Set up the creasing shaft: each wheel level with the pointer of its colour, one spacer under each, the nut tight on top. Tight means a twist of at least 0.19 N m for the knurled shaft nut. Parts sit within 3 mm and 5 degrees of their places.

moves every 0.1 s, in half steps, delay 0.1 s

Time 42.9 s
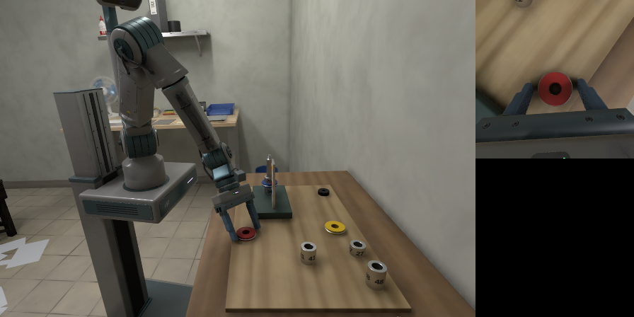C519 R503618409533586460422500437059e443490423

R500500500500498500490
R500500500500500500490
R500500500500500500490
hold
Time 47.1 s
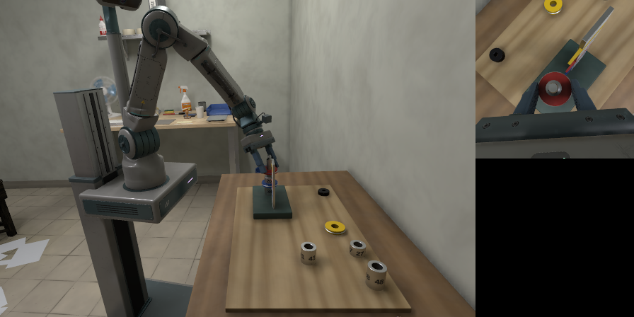C519 R525593460535586462427500432051e451479455

R500508500
R500504500
Re502504490
hold
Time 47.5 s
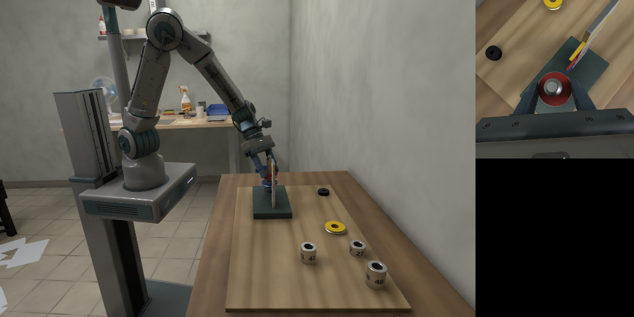C519 R525596460535586462427500432051e453480454

hold
R500504500500500500516
hold
hold
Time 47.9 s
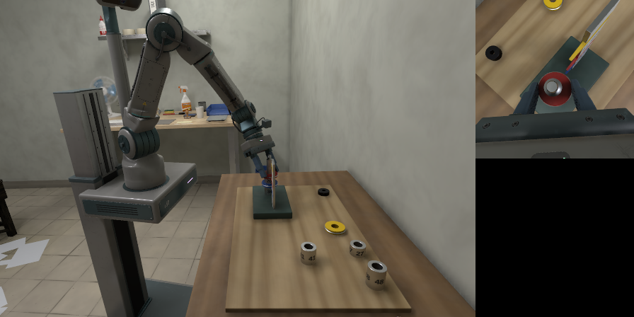C519 R525596460535586462427500432067e453481453

hold
hold
hold
R500486500
R500470500
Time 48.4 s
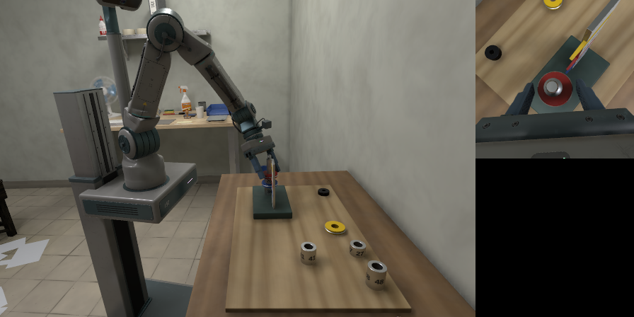C519 R525596460535586462427500432067e452480453

R498446500
R501426496
R504412482498498500500
R506412462498498500497
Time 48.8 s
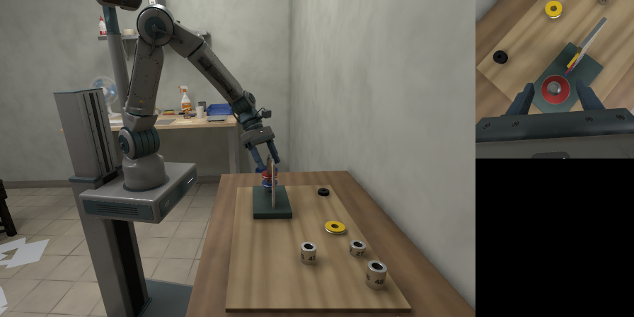C519 R525585460535585462427500432067e444476457

R512426437
R516446418498500498500
R519468404
R518486400498500500496e500506463
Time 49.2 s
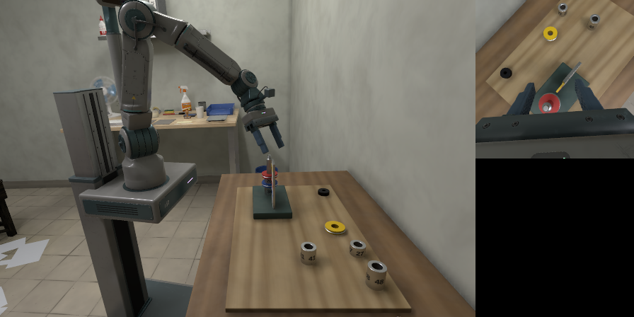C519 R528570448536585461427500432064e433472461

R519506398498500500500e512514447
R518526400e519520441
R519542408498500498500e526524438
R518550412
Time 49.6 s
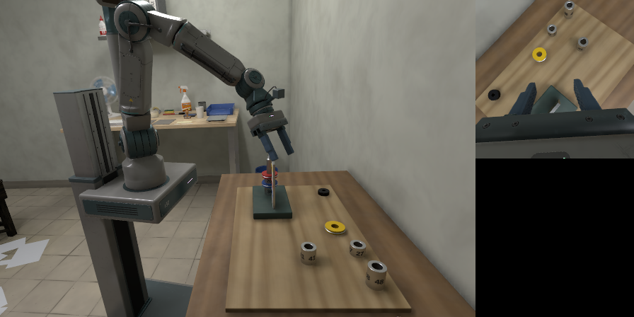C519 R532570426537584461427500431060e435475451

R517554414498498498500
R517556414498498498496
R515556413
R515556413498500500497
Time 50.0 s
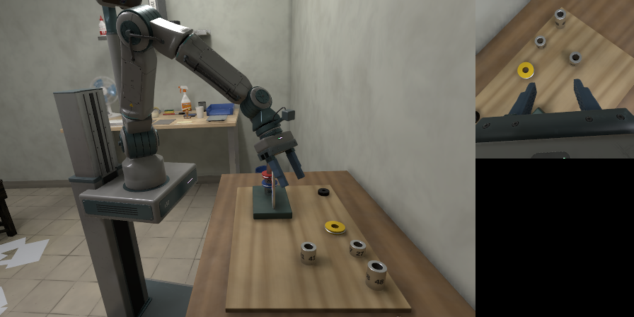C519 R536582407538584461428500431059e442482437

R517556414496500499500
R516556418
R514558429498500498500
R508558444
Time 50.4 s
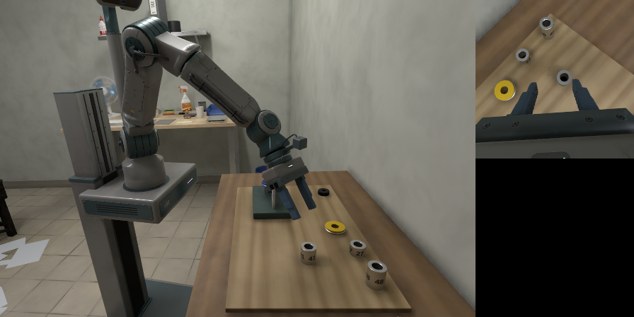C519 R540594389538583459428500431056e449491425

R507548471e519532471
R503532488
R500516498
hold
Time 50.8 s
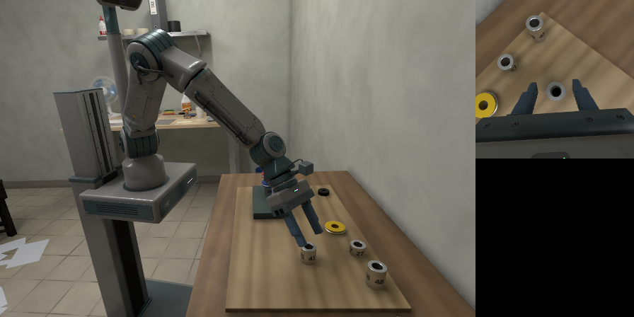C519 R541605381539583459428500431056e453498419

R500500502
hold
R500500500
R500508500
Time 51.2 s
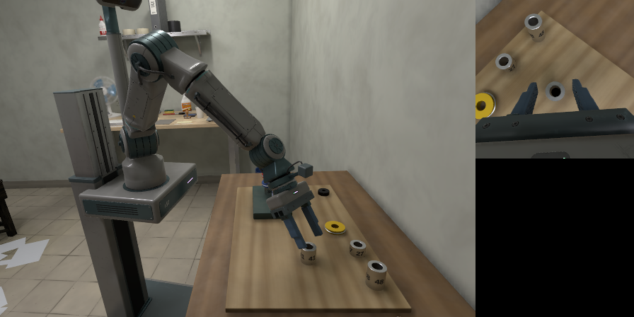C519 R541605381539582459428500431056e453498419

R500520502
R500534502
R500540502
R498534500
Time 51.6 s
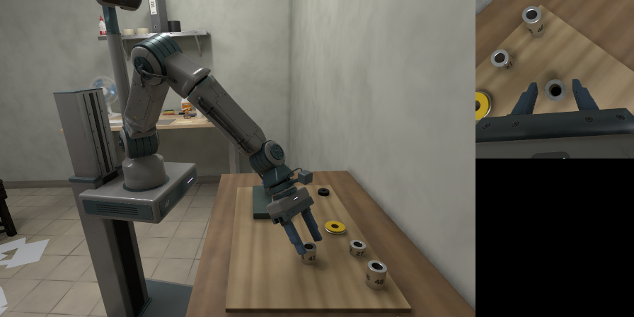C519 R541611381539582459428500431056e455500418

R500522502
R500510502
hold
hold
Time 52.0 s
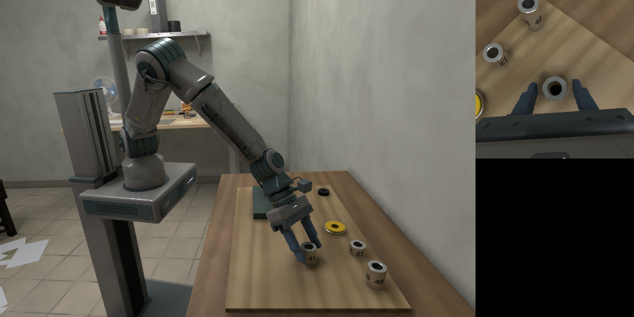C519 R541615382539582459428500431056e457503417

R500500498500500500460
R500500498500500500460
R500500500500500500460
hold
hold
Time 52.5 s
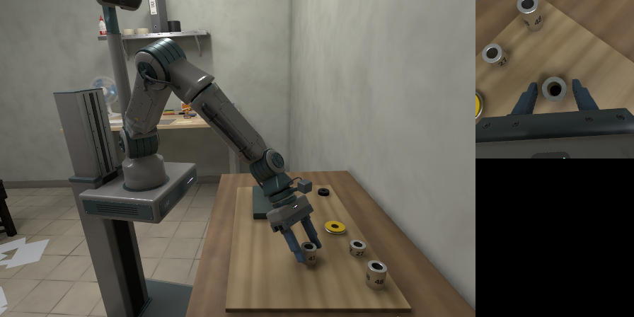C519 R541615381539582459428500431056e457503417

R500500500500500500460
R500500500500500500490
R500500500500500500490
R500500500500500500490
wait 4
R500488500
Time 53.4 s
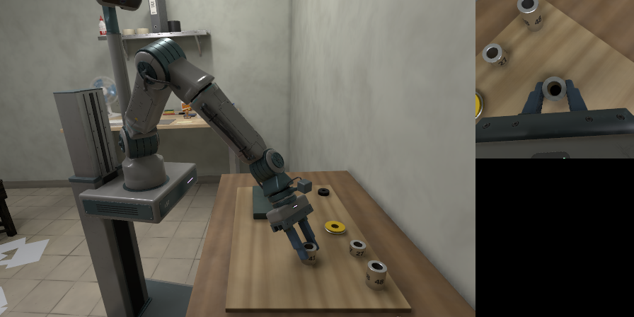C519 R541615381539582459428500431034e457503417

R500474502
R499450512
R498432526
R498428553
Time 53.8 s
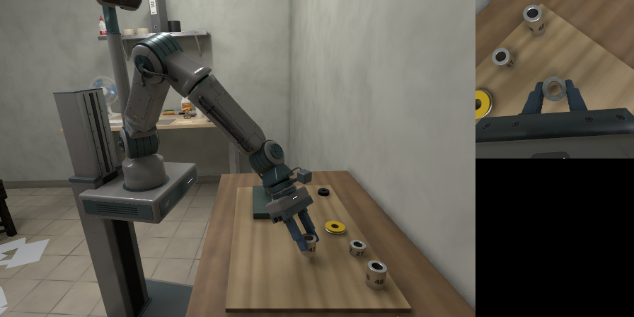C519 R541607383539582459428500431034e455500419

R496436573
R497442585
R497444587
R497444587e479464549
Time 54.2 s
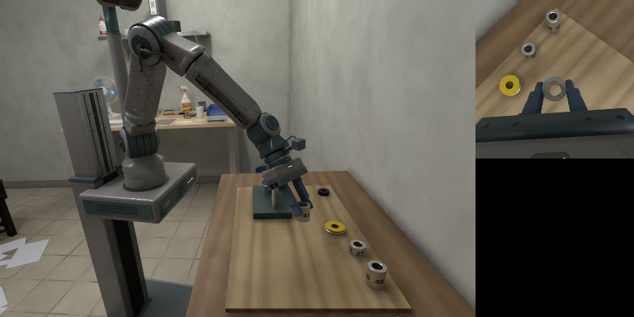C519 R540592401539582459428500431034e450487433

R497444585e477466546
R497444585500502500500e479468549
R499444588
R497444587
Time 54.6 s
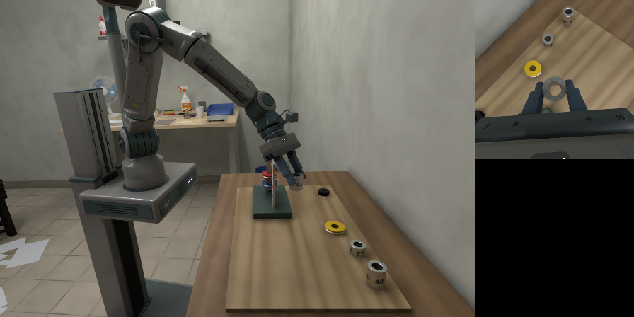C519 R539581417539582459427500431034e446481440

R495444587
R491450588
R486458591
R475472593
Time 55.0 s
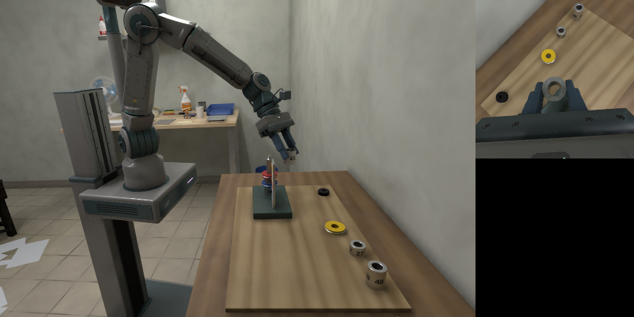C519 R538570437539582459427500431034e441476452

R463488590
R455502580500502500500
R456512568
R465516546
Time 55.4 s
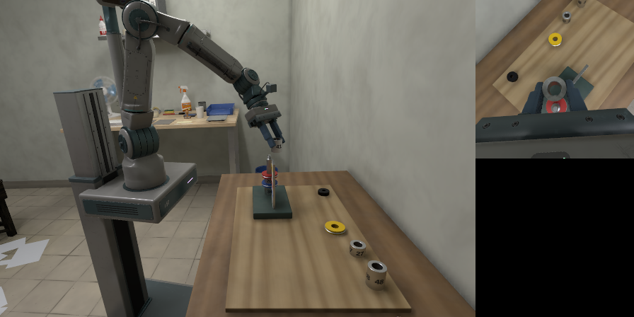C519 R529568455539582458427500432034e435472463

R478512526
R490506510
hold
R500500500
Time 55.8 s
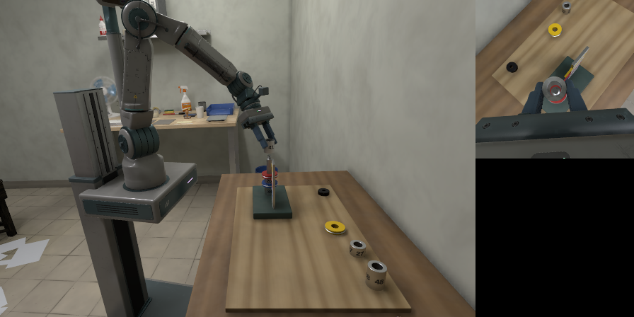C519 R525570460539582458427500432034e433471466

hold
hold
R502508500
R502516500
R502522500
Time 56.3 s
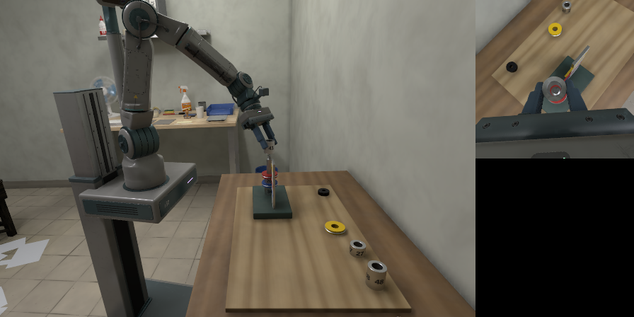C519 R525571460539582458427500432034e434471466

R500522502
R500524502
R500526500
R500534498e525512479
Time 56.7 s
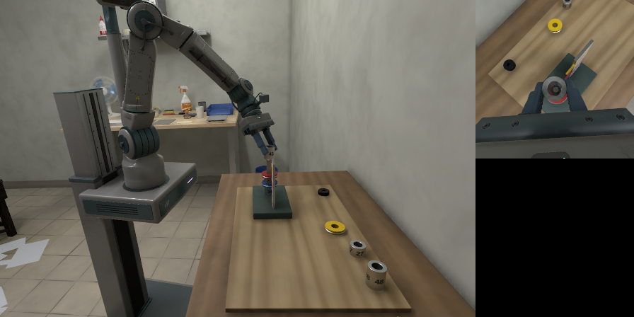C519 R526577460539582458427500432034e438472464

R500544500e532516474
R500546500
R500542502
R500534502
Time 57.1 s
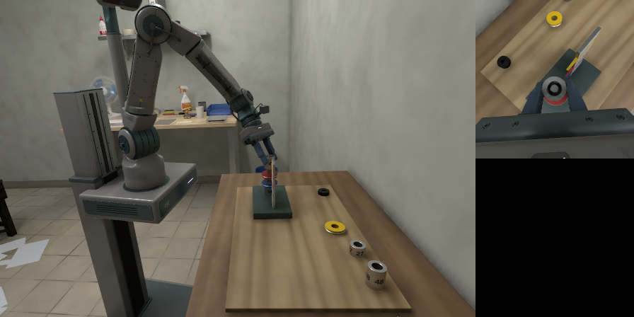C519 R525585460539582458427500432034e444475459

R502522500
R500508500
hold
hold
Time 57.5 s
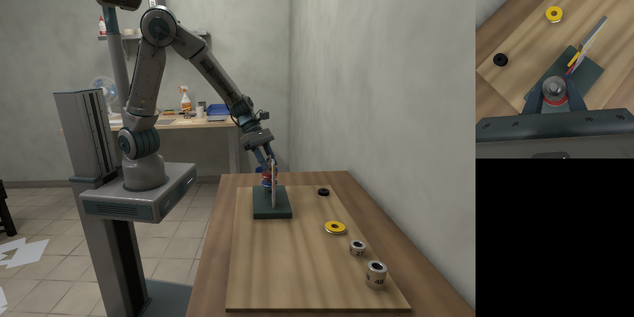C519 R525589460539582458427500432034e448477457

R502502500500500500514
hold
R500502500
hold
hold
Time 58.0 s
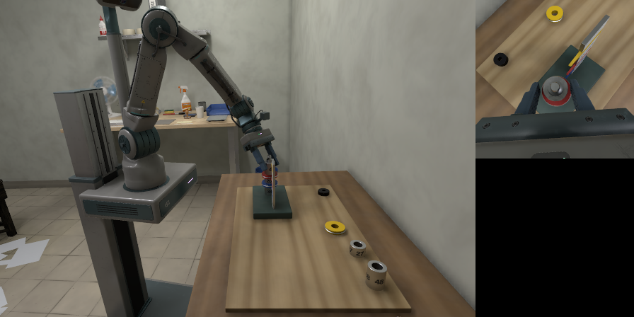C519 R526590460539582458427500432048e449478457

hold
R500488500
R500472500
R502448498500498500500
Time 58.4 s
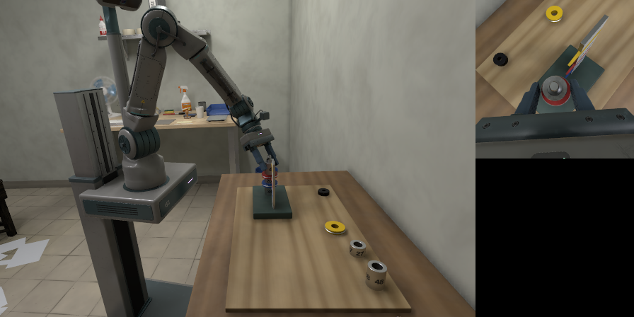C519 R526589460539582458427500432048e448477458

R506428493500496500504
R520424476
R537432455500498500504
R555452436500498500500
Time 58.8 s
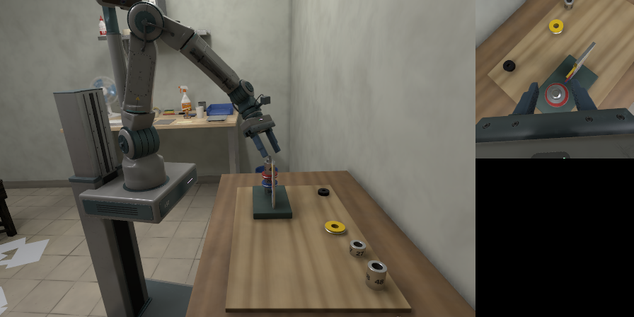C519 R527575458540582459428500431052e438473462

R561470428500498500504
R564496424500498500500e540524441
R564518424498496500504e549532435
R562538426
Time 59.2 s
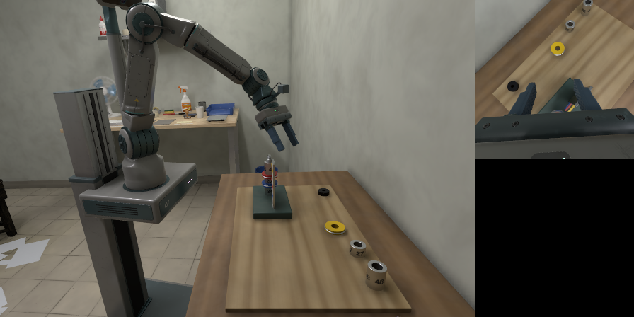C519 R542569442540582460429500429064e445478450

R558550431498498498503
R557558437500498498500
R555562436500496498503
R553566438
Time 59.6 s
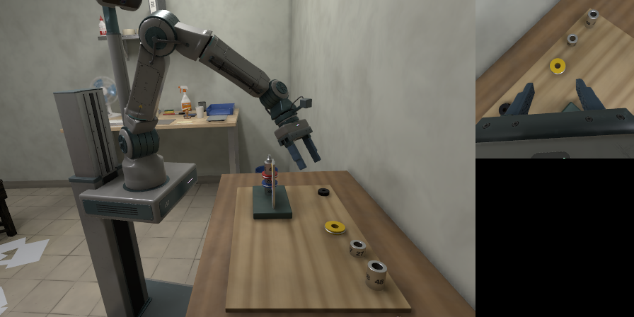C519 R553578428541582460430500429067e454485442

R550570443
R543578452498498500500
R535586463498496500500
R524588477e541554472
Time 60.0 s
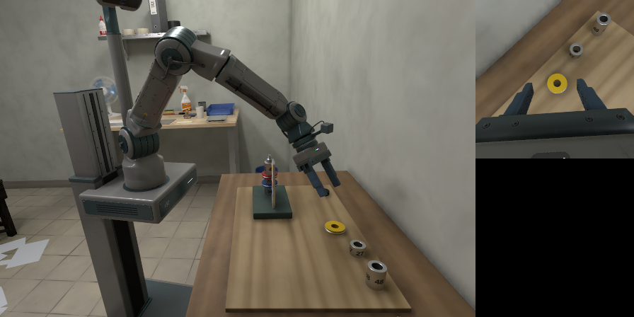C519 R564594416541582461431500427070e466497433

R513580487500498498503
R506560493500498498500
R502536498
R500516500
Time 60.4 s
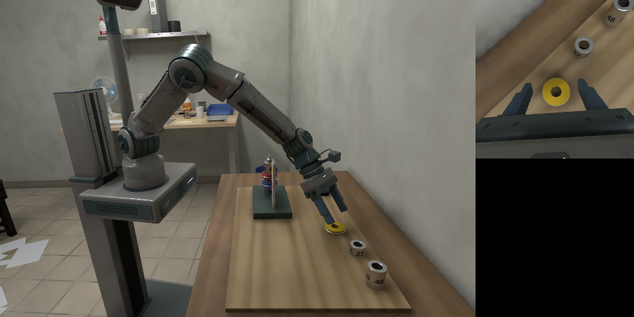C519 R567610412543582461433500426073e473507428

hold
hold
hold
R498512502
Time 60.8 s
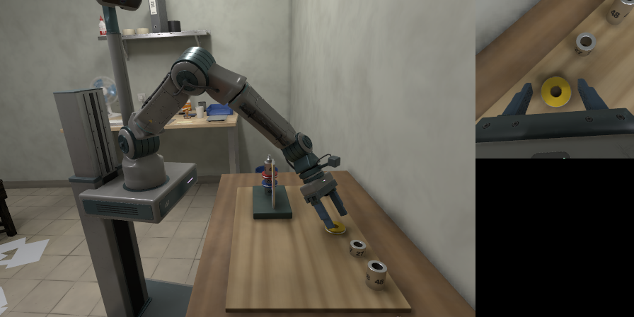C519 R567612412543582461433500426073e474508428

R498524502
R498528502
R500524500
R500514500
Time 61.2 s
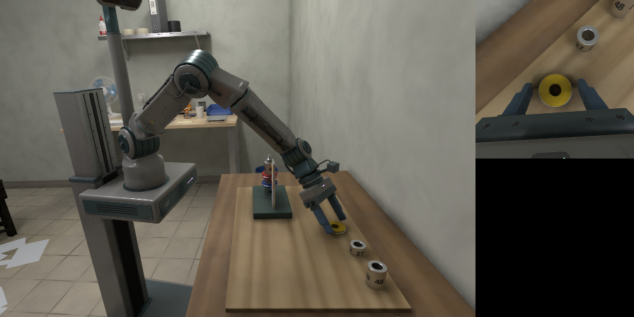C519 R567617412543582461433500426073e476510428

hold
R500500500
R500500500500500500460
R500500500500500500460
R500500500500500500460
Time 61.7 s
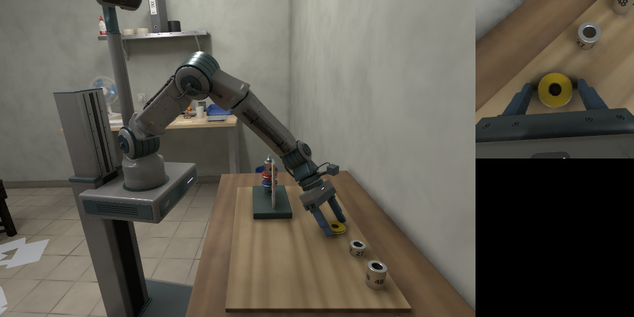C519 R567618412543582461433500426068e477511428

R500500500500500500490
R500500500500500500490
R500500500500500500490
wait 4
R500488500
R500472500
R497446503
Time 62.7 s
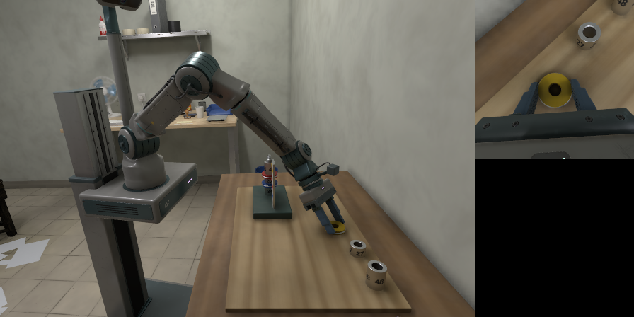C519 R567618412543582461433500426051e476511428

R492424507
R484410517
R475410529
R463418545
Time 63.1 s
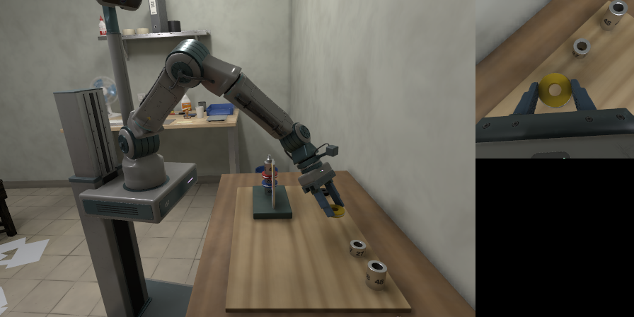C519 R565603414543582461433500426051e470502431

R455426555
R448434560
R445438564e444448541
R444440565
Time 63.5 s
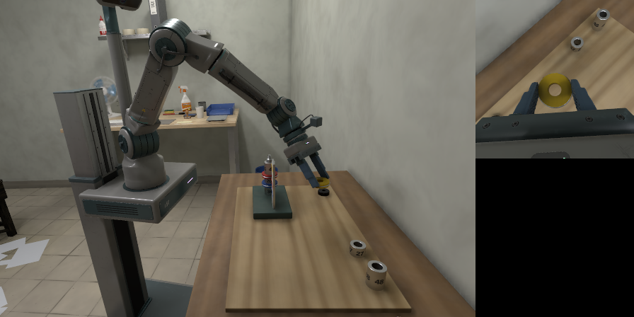C519 R556586425543581461433500426051e459488439

R444442565
R444442565
R444446567
R441462571
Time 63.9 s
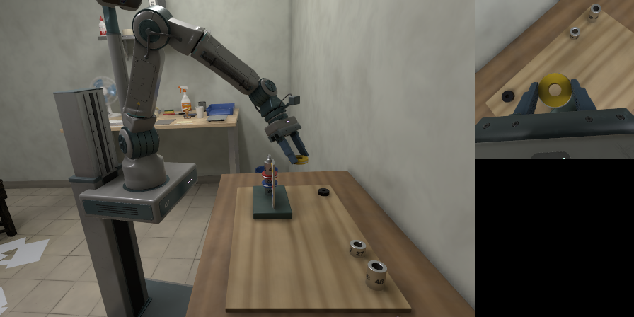C519 R544574439543581461433500426051e445478450

R438482574
R442508569
R450526560
R466528542
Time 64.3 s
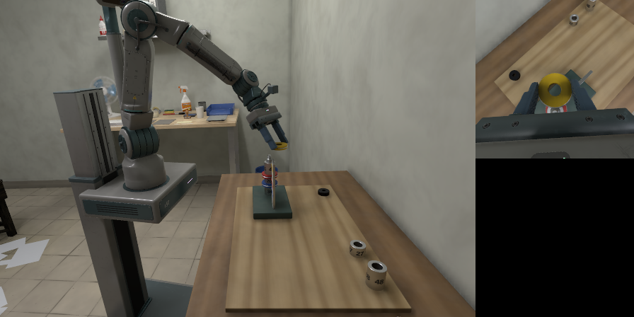C519 R531569454543581461433500426051e434472463

R482520525
R492510508
R498504502
hold
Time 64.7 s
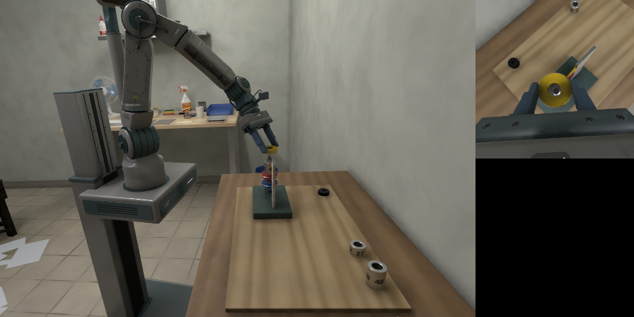C519 R526574460543582461433500426051e433471466

hold
R500508500
R500516500
R500522500
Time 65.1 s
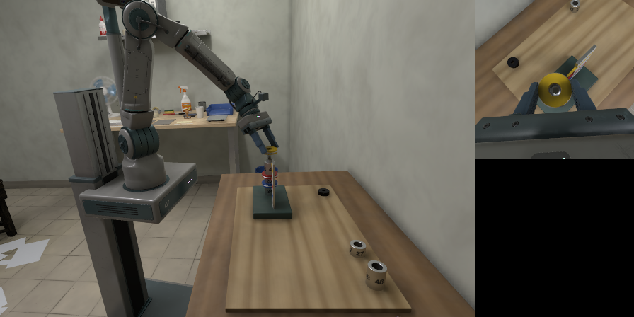C519 R526575460543582461433500426051e434472465

R500524500
R500524500
R500522500
R500520500
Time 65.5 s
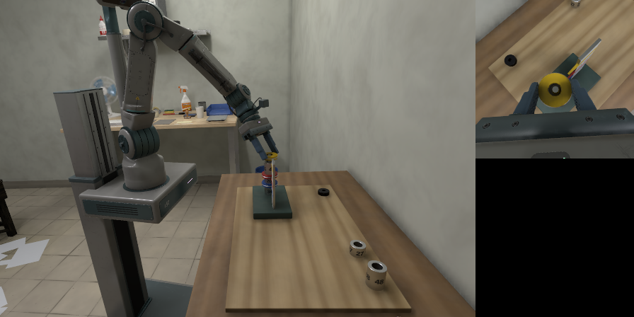C519 R526580460543582461433500426051e438473463

R500516500
R502510500
hold
hold
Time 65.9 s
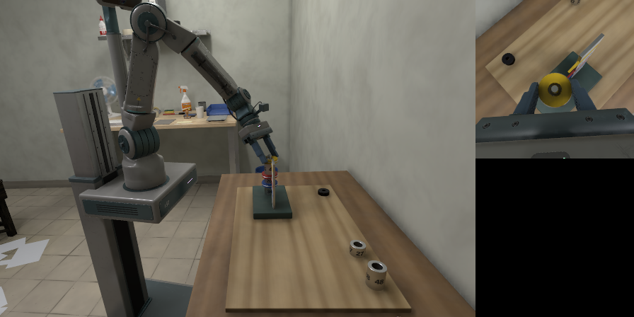C519 R526583460543582461433500426051e441474461

R500502500500500500516
hold
hold
hold
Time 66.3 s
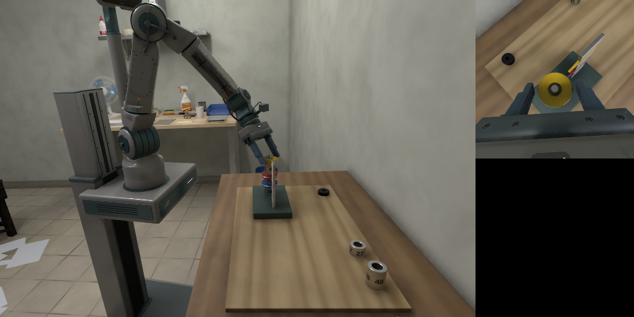C519 R526583460543582461433499426067e441474461

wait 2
R500488500502498502500
R502476500505496503500
R508464502507494506500e476492499
R518462504508490510497
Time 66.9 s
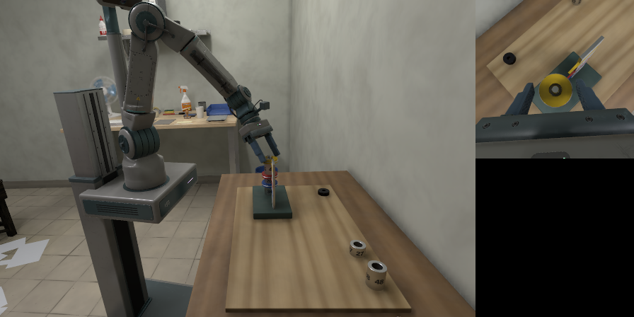C519 R526580460542583463434500425067e438473462

R545472508509488514500
R573490512513486515496
R589516514514484520500
R590534512514482520500
